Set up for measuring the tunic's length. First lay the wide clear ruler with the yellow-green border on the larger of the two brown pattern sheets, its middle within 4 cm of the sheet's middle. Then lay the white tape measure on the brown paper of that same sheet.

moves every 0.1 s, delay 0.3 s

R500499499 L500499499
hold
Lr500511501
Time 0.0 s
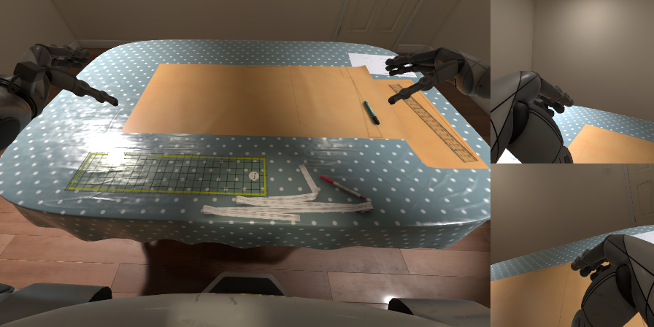C554 R593569361424557532531487594104t509490633i525612635m507613635r489613631e647597256 L424562353537562569560541431104t509510633i525388635m506387635r489387631e363599268

Lr499545493
Li501500500r499564468
Lr500555443
Lr501526449
Lr501505471
hold
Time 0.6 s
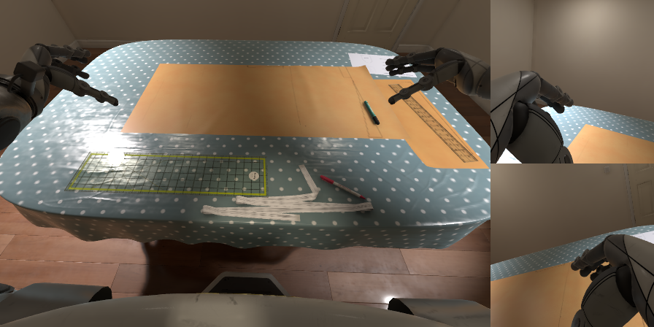C554 R593569361424557532531487594104t509490633i525612635m507613635r489613631e647597256 L424562353537562569560541431104t509510633i525388635m506387635r488443613e363599268

hold
hold
Rr500489501
Rr499455493
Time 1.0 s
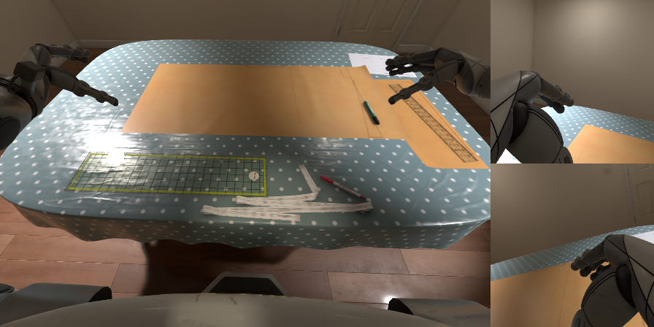C554 R593569361424557532531487594104t509490633i525612635m507613635r489613631e647597256 L424562353537562569560541431104t509510633i526388635m506387635r489457572e363599268

Ri501500500r499437468
Rr500445443
Rr501474449
hold
hold
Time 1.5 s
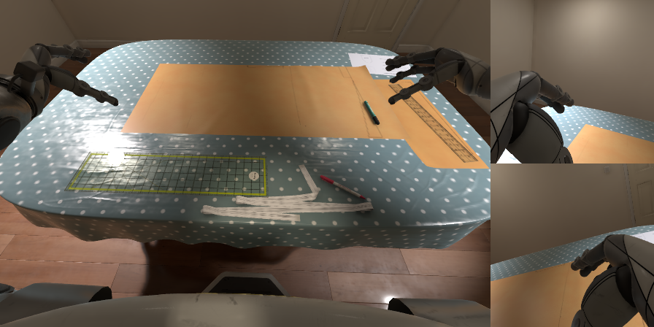C554 R593569361424557532531487594104t509490633i525612635m507613635r488557613e647597256 L424562353537562569560541431104t509510633i526388635m506387635r489457572e363599268

Rr500500497
R499497499 L499498499
R499492499e500493501 L499492499e500494500
R500485499e499486500 L500485499e501486500
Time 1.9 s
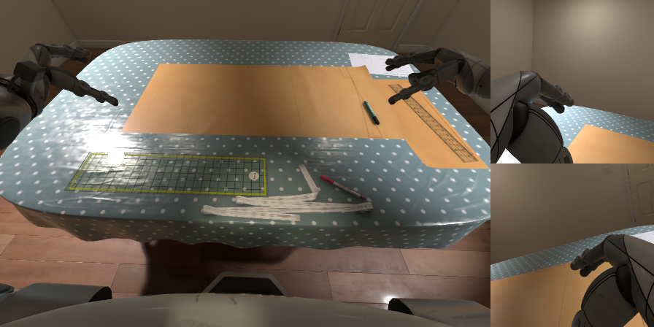C554 R593569361424557532531487594104t509490633i526612635m507613635r489543573e647597256 L424562353537562569560541431104t509510633i526388635m506387635r489457572e363599268

R500479498e499480500 L500479498e501480500
R500474498e500477502 L500475498e499476502
R500471499e501474504 L500472499e498473505
R500474500e501476503 L499474500e499475503
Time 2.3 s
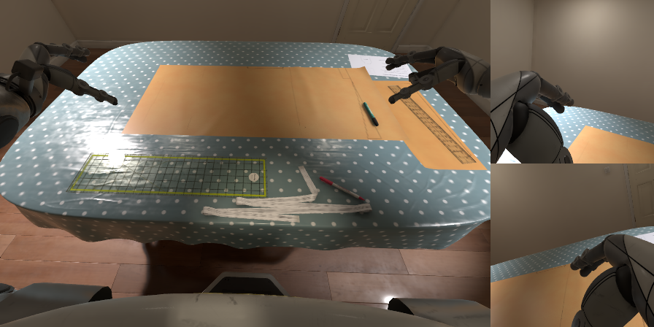C554 R593569361424557532531487594104t509490633i526612635m507613635r489543571e647597256 L424562353537562569560541431104t509510633i526388635m506387635r489457572e363599268

R500479499e500479501 L499478499e500479501
R500481499e499481500 L500481498e501482499
R500478499e500479501 L500479498e501480500
R499478499e500479501 L500478499e501480500
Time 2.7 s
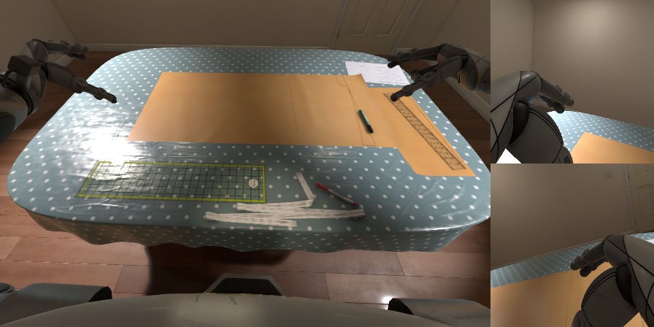C554 R593567361424557532531487594104t509490633i526612635m507613635r489543571e647596257 L424561353537562569560541431104t509510633i526388635m506387635r489457572e362597269

R499477499e500478501 L499477499e500478501
R500478499e500479501 L499478499e500479501
R500479498e500480501 L500479499e500480501
R500480498e499481501 L500480499e501481500
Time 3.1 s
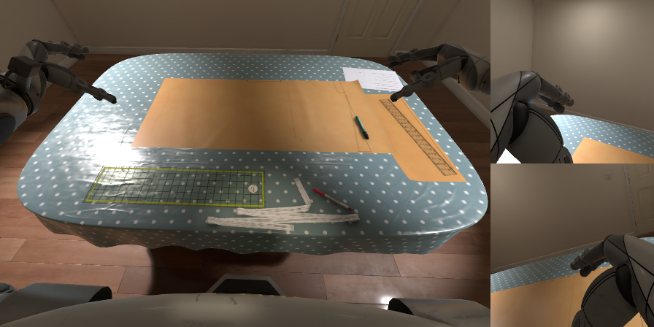C554 R593568361424557532531487594104t509490633i526612635m507613635r489543571e647595257 L424561353537562569560541431104t509510633i526388635m506387635r489457572e362596269

R500483499e498483499 L500483499e502484497
R500489499e498488499 L499489499e502490496
hold
R499499499
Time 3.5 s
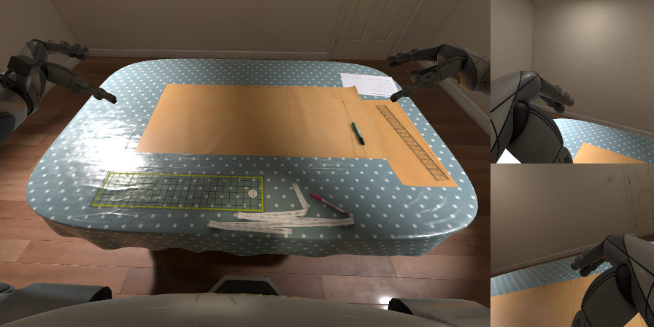C554 R593568361424557532531487594104t509490633i526612635m507613635r489543571e647596256 L424561353537562569560541431104t509510633i526388635m506387635r489457572e363597269

L500499499
hold
L500499498
L501500498500501498500t501495501i500503501m500503500
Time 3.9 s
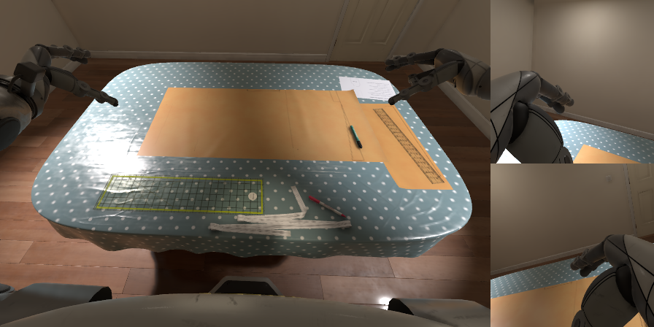C554 R593569361424557532531487594104t509490633i526612635m507613635r489543571e647598256 L424562353537562569560541431104t509510633i526388635m506387635r489457572e363599268

L504502498499503494500t501492501i500507501m500506500
L509506498498507488500t502490500i500510500m500509500
L515511497497512480500t502490500i500510500m500511500
L520516496495516472500t502490500i500509499m500511500
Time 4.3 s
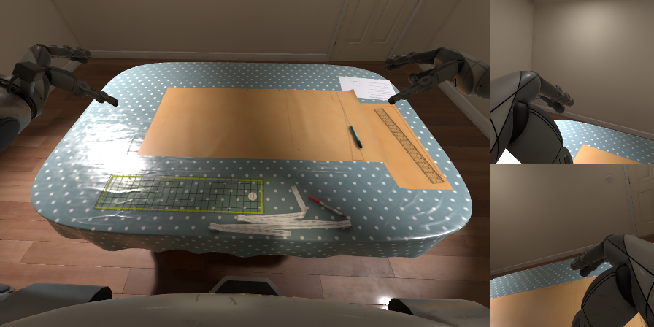C554 R593569361424557532531487594104t509490633i526612635m507613635r489543571e647597256 L425563353538561569560540431104t509509633i526388635m506388635r489457572e363599268

L525520496492519464500t502490500i500509500m500511500e535549485
L528522496489520459500t502490500i500510500m500511500e543552487
L529523495486520458500t501496500i500505500m500505500e547548489
L529522495484519458500t501497500i500505500m500504500
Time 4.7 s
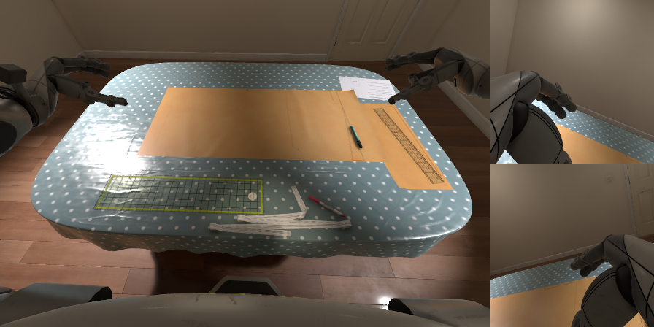C554 R593569361424557532531487594104t509490633i526612635m507613635r489543571e647597256 L434568351569547555555515418076t511495634i526402635m506402635r489457572e373616262

L529521495481518458500t500494500m500503500r500500499
L528521494479517459500t500501500i500501500m500501500
L527520494477516461500t500497500i500502500m500502500e551528492
L527520494475515462500t500502500i500501500m501500500e551525491
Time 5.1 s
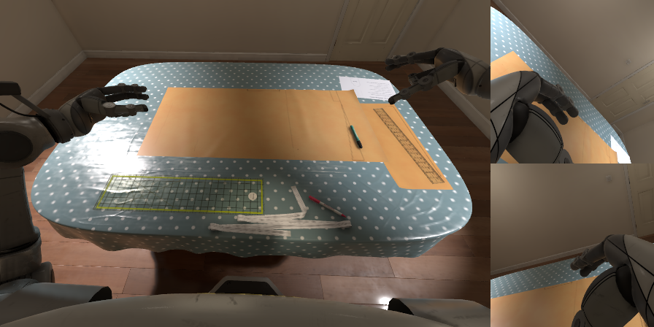C554 R593569361424557532531487594104t509490633i526612635m507613635r489543571e647597256 L447576348597502525524469408061t512488634i526410635m506410635r489457572e393635257

L527519494473515463500e548520489
L526518493472515464500i500499500r500500501
L525517493471515465500e530510481
L525517494470514466500e511505477
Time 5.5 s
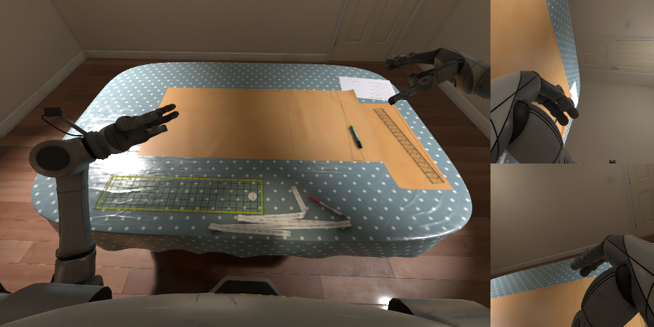C554 R593569361424557532531487594104t509490633i526612635m507613635r489543571e647598256 L457582346590458511482440422057t513486634i526412636m507412635r489457571e409643253

L524517494468514467500e500502476
L523518494467514468500e515504477
L523518494467514469500e532505478
L524516494467514469500
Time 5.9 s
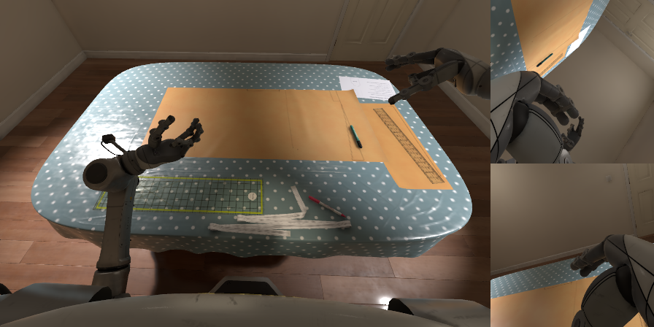C554 R593569361424557532531487594104t509490633i526612635m507613635r489543571e646597256 L467588344561424521434436461059t512487634i526411635m507412635r489457572e422648245

L523515494466514470500
L522516495465514470500
L521516495464514471500
L522516495464513472500
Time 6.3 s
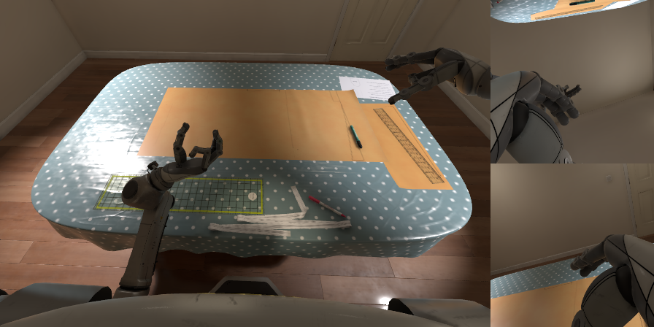C554 R593569361424557532531487594104t509490633i526612635m507613635r489543571e646598256 L477595343530420552406467504059t512487634i526411635m507412635r489457572e432650235

L522516496464512472500
L523516496463512472500
L522518497462511473500
L522518497461510473500
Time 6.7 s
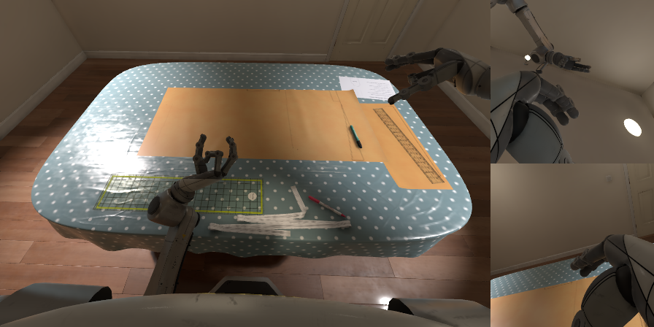C554 R592569361424557532531487594104t509490633i526612635m507613635r489543571e646598256 L487604343514454588408525528059t512487634i526411635m507412635r489457572e444649222

L523519497461509474500
L523520497460508475500
L523520497459506476500
L524521497459505477500
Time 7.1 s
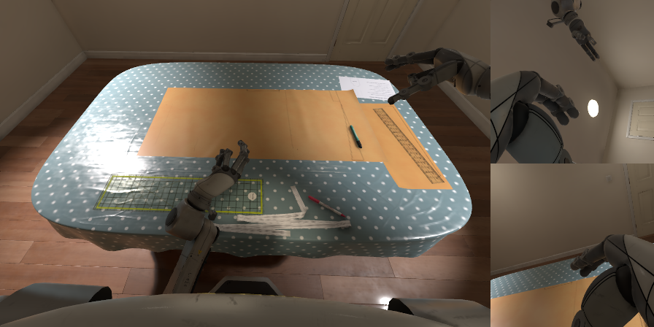C554 R592569361424557532531487594104t509490633i526612635m507613635r489543571e646598256 L497614343520502598432572512059t512487634i526411635m507412635r489457572e443648218

L525523497458503478500
L526524496456501480500
L527524495456499483500
L527525494456498486500e505503540
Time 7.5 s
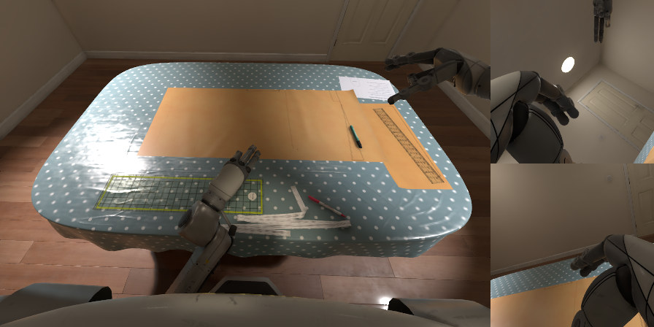C554 R592569361424557532531487594104t509490633i526612635m507613635r489543571e646598256 L509626341538548579461586466059t512487634i526411635m507412635r489457572e435650227

L527525493457497489500e497501553
L523524494461496492500e495498556
L520521495467495495500e500496549
L516516495474495497500e501495541
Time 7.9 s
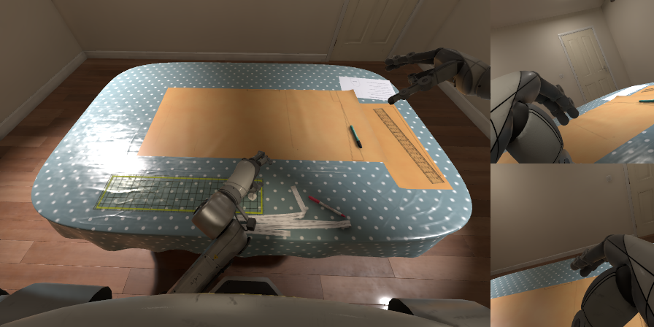C554 R592569361424557532531487594104t509490633i526612635m507613635r489543571e646598256 L520637338552574543479560423059t512487634i526411635m507412635r489457572e437651237

L511510496482497499500e498494532
L505506498489499500500e496495523
L501502499495500500500e497497513
hold
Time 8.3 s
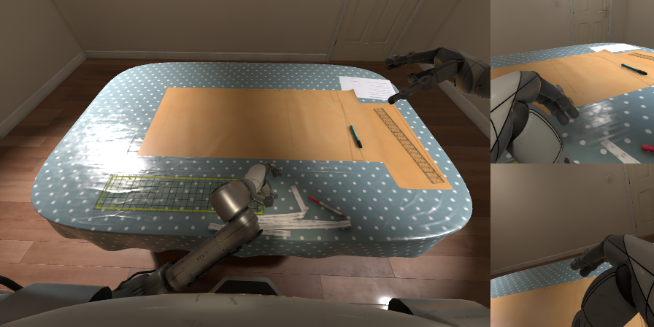C554 R592569361424557532531487594104t509490633i526612635m507613635r489543571e646597256 L530647334557582507489517402059t512487634i526411635m507412635r489457572e436649256

hold
L499499499
hold
hold
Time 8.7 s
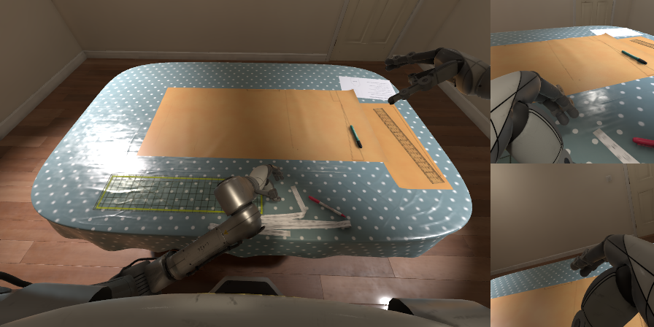C554 R592569361424557532531487594104t509490633i526612635m507613635r489543571e646597256 L532649333557582499490507401059t512487634i526411635m507412635r489457572e435648262

L498499499
hold
hold
L499499499
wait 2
L498503499e496499502
L496509500e490498503
L493518502e487499499
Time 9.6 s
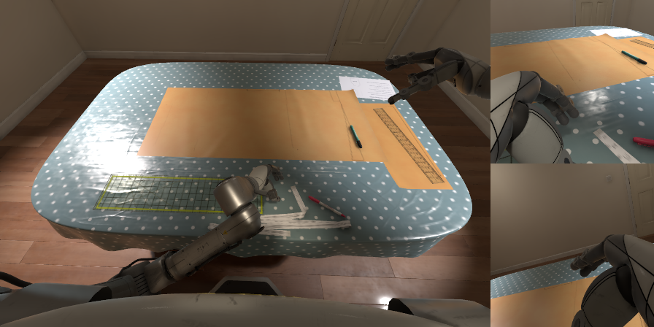C554 R592569361424557532531487594104t509490633i526612635m507613635r489543571e646597256 L532649333557582500490507401059t512487634i526411635m507412635r489457572e435648262

L491526503e488500494
L491528502e489501491
L492525501e492501491
L492519501e494500493
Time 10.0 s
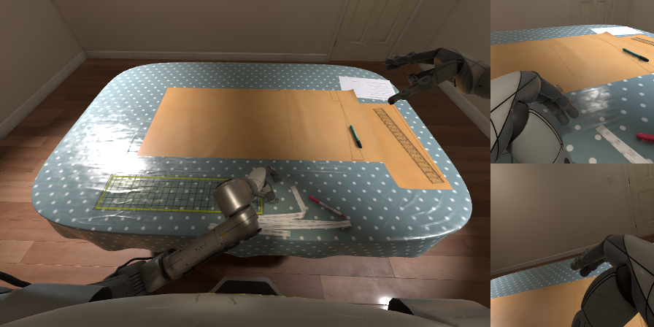C554 R592569361424557532531487594104t509490633i526612635m507613635r489543571e646597256 L530653334557582500490507401059t512487634i526411635m507412635r489457572e431648262

L492513500e494500495
L488507499e491499496
L483504500e486498496
L475504501e479496496
